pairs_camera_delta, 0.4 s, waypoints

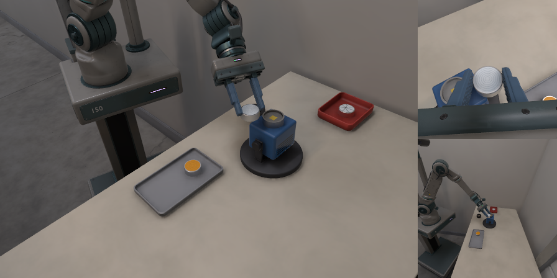R 92 -71 779, 28 94 -18, -95 25 -17, 42. Camera 637, -7 -75 -66

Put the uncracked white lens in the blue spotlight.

position x=+54 y=-13 z=+17 rotation rx=-2.0 ry=-4.2 rz=-4.5 grip=-6
